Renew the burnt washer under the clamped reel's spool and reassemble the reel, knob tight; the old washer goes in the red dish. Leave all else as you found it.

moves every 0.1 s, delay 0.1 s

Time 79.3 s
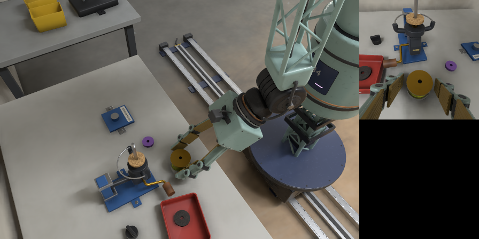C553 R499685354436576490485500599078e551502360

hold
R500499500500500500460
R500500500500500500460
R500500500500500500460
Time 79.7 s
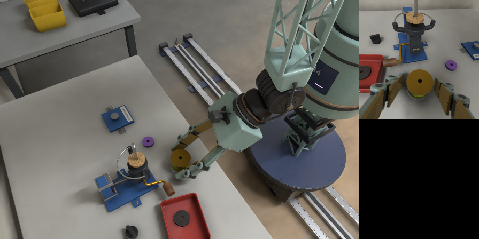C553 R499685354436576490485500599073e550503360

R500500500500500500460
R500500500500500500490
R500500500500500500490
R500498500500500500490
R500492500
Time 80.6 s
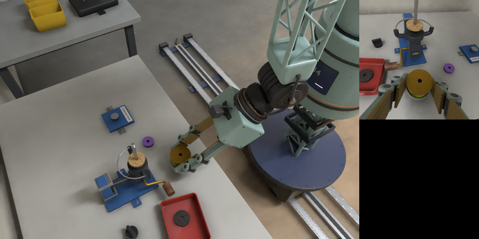C553 R499679354436576490485500599057e554496363

hold
hold
hold
R500492500
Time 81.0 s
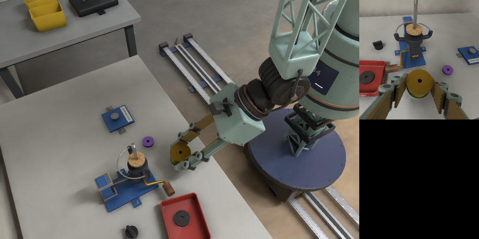C553 R499678354436576490485500599057e554495364

R499482500
R498466499
R496455498500501499500
R493446497
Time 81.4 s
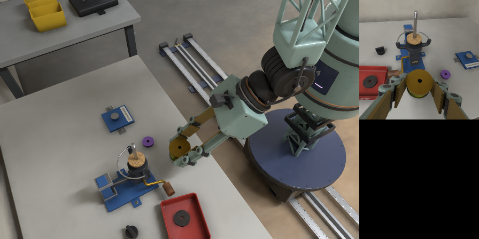C553 R499668354436576490485500599057e558489368

R489443496
R482444493500501500500
R478446491
R471451487500501501500
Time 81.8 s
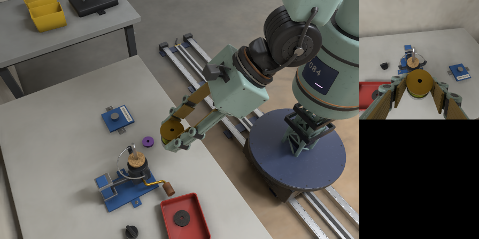C553 R493645352437577491486500599057e572470383

R465457485
R460469483
R460482483
R469498487
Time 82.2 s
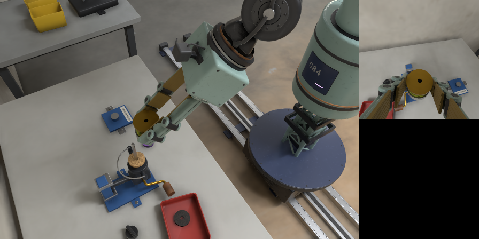C553 R477629345437578492487500599057e576463393

R481510492
R492513497
R498513499
R501512501
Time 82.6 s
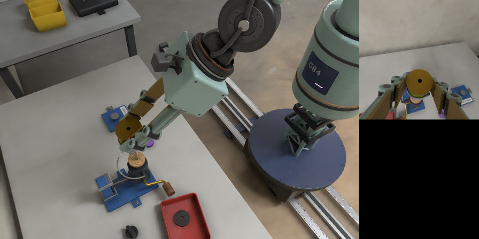C553 R471634342436576491487500599057e571467389

R501510501500501500500
R500507501
hold
hold
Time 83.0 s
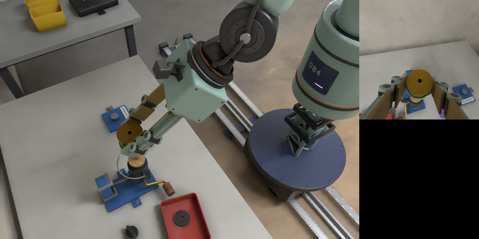C553 R472637343436576492488500599057e569469388

hold
R500507500
R500515500
R500525500
R501529500
